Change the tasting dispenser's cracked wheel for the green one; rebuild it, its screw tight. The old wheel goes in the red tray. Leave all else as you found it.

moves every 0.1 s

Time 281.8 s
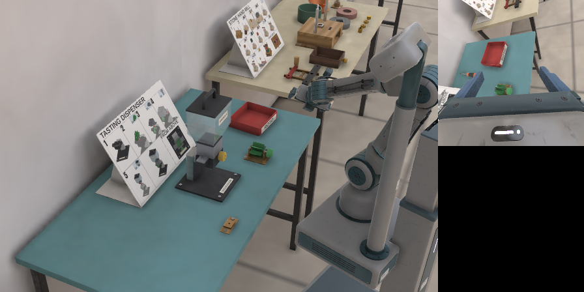C535 R579765697494563578592534480110e642693597

hold
B504500506
B514500521
B526501540
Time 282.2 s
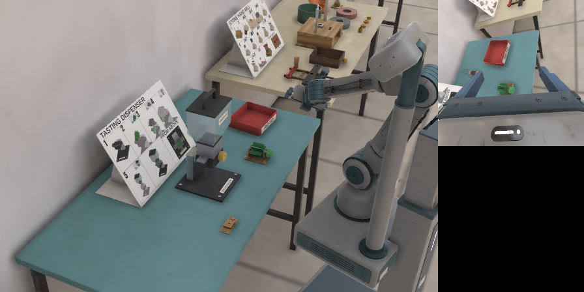C535 R573765697491563577593534484110e641693599

R498501501 B534502552
B534502551
B527501538
B515500519
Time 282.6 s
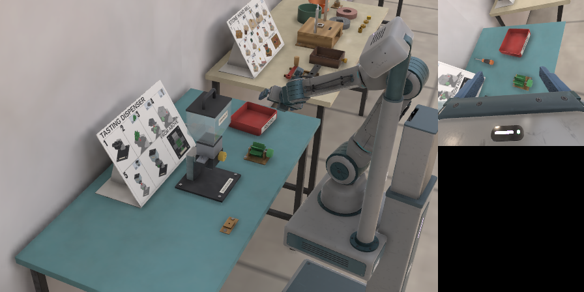C535 R551765697480563575594534496110e632693608

hold
hold
hold
hold
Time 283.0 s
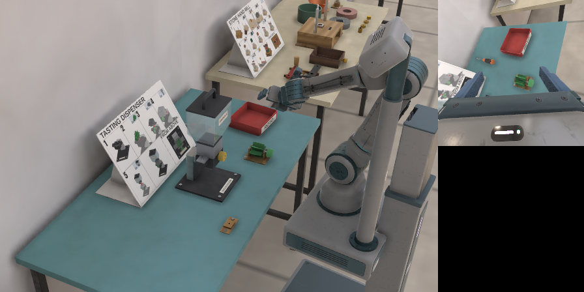C535 R552765697480563575594534496110e631693609

hold
R494496497498500501460
R487490493496500502460
R478483489493500502460
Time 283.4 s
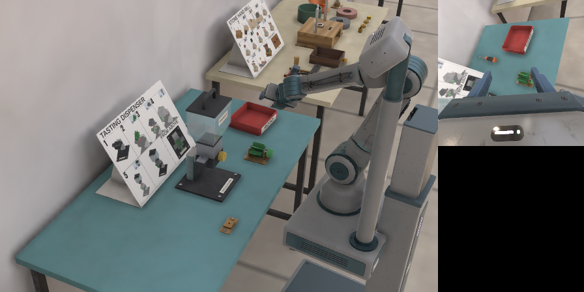C535 R548762695479565573593535495068e631693610

R469477485489501503478
R461471481486501505500
R456467479484501506500
R454464478483501506500
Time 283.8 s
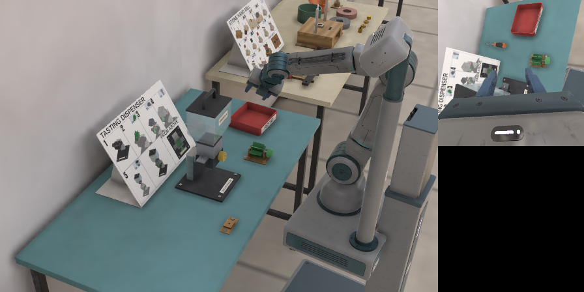C535 R531749687476578558590540485055e627690619

R454463479482501507500
R455462479481501507500
R456461479481501507500
R458462479481501507500
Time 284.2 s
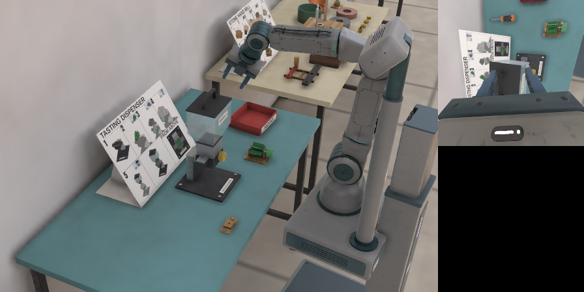C535 R511733678468588536586543471055e614687627

R461465479483501507500
R466478484486500505500
R472494491490500504500
R480506497494501503500
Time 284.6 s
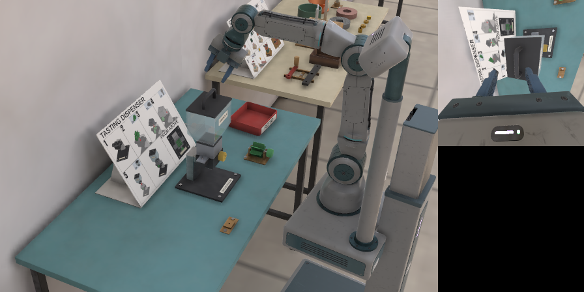C535 R497726672462591519582542462055e602687632

R488511500
R495509501
hold
hold
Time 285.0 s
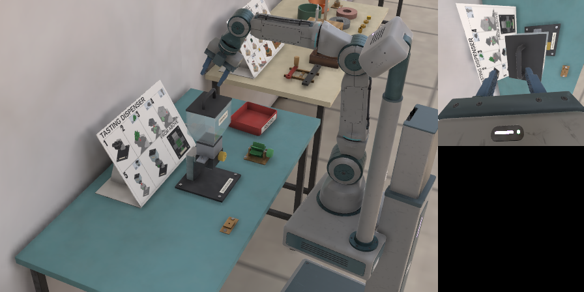C535 R495728672462591519582542461055e600687632

hold
R501506499
R502513498
R501519496500501500500
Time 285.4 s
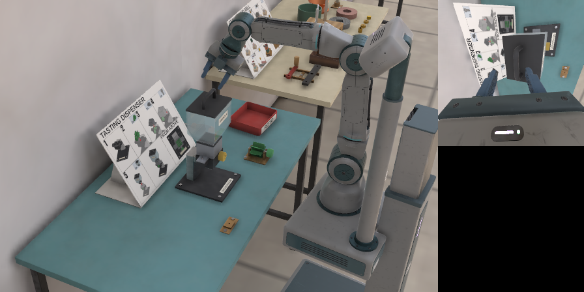C535 R496732671462591519582542461055e601687632

R500524497500502500500
R496525500
R493522503
R492518504
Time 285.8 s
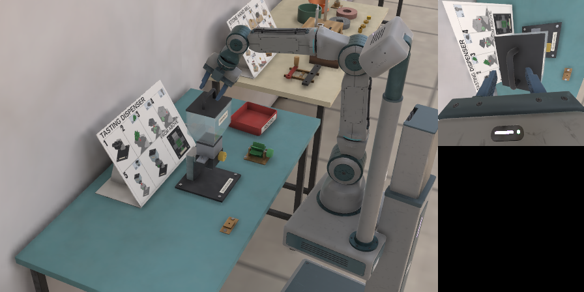C535 R494742671462591519581543460055e600687632

R494514503
R498508502
hold
hold
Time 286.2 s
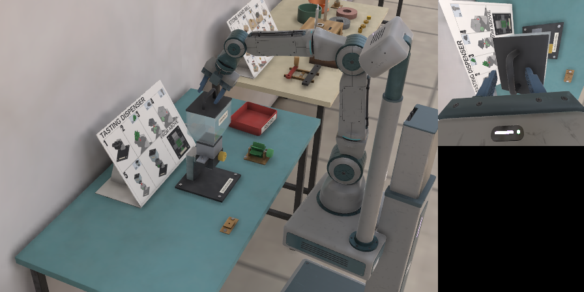C535 R493745672462590519581543460055e598687633

R500499500500500500460
R500500500500500500460
R500500500500500500460
hold
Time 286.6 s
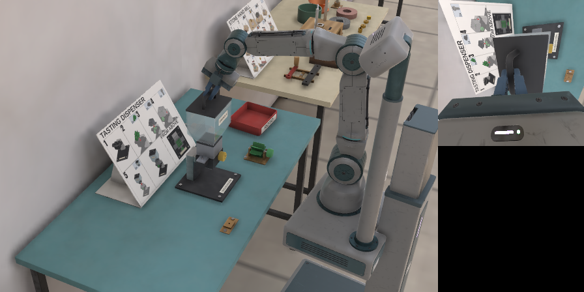C535 R493745672462590519581543460012e598687633

hold
hold
R500492500
R500484499
R500474498
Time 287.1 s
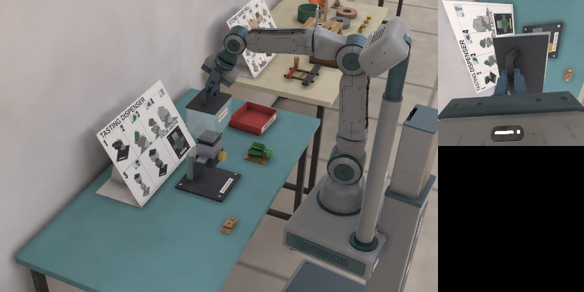C535 R493741672462591519581542460012e598687633

R500469495500499500500
R500474482500497500500
R499484468500496501500
R498494453500494501500
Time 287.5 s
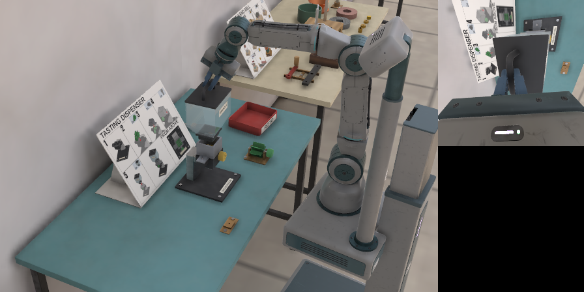C535 R492732662461590518583543463012e600687632

R496503445499493500500
R492515445499492500500
R489525449500492500500
R487536459500493500500
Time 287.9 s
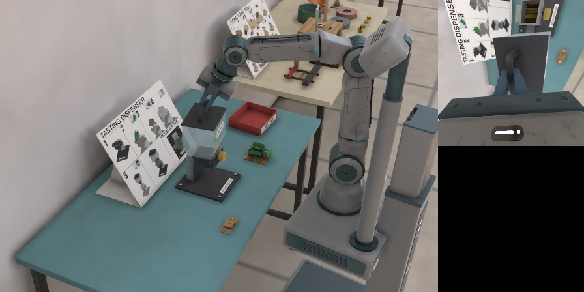C535 R488740639459590513586543473012e601687630

R485545469499494500500
R484552480499495500500
R485554487499496500500
R486554492500497500500
